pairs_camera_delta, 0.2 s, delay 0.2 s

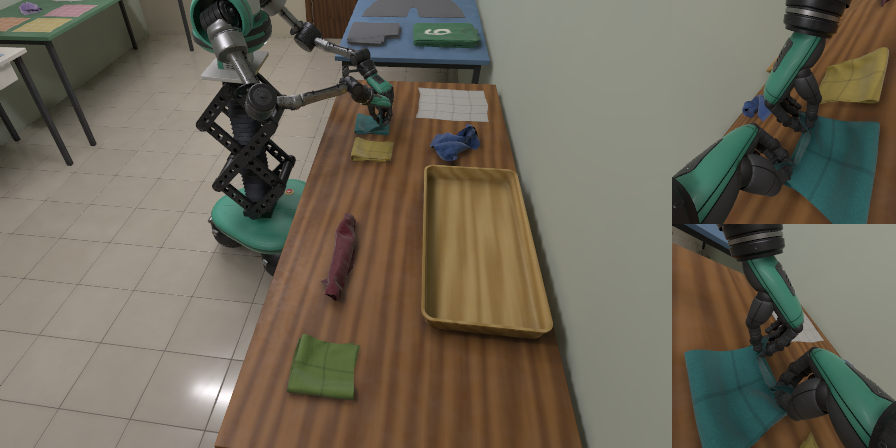R 169 -396 1737, 16 70 70, 85 -46 26, 0, tips 15 42 123, 20 55 125, 4 55 125, -13 49 122, -27 52 109. L 179 -450 1799, 13 81 57, -68 -35 64, 0, tips 15 -44 122, 20 -55 126, 4 -53 124, -13 -49 122, -28 -52 109. Base. Camera 1680, -3 -75 -66

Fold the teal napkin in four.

R: position x=+4 y=+4 z=+2 rotation rx=-0.1 ry=+0.2 rz=-0.1 thumb thumb_x=+3 thumb_y=+16 thumb_z=-7 index index_x=+0 index_y=-13 index_z=-5 middle middle_x=+0 middle_y=-5 middle_z=-2 ring ring_x=+0 ring_y=+0 ring_z=+0 little little_x=+0 little_y=+0 little_z=+0 | L: position x=+3 y=+4 z=+2 rotation rx=+0.0 ry=+0.1 rz=-0.1 thumb thumb_x=+2 thumb_y=-16 thumb_z=-7 index index_x=-1 index_y=+15 index_z=-6 middle middle_x=+0 middle_y=+3 middle_z=-1 ring ring_x=+0 ring_y=+0 ring_z=+0 little little_x=+0 little_y=+0 little_z=+0 | base forward=+0 left=+0 turn_left=+0.0
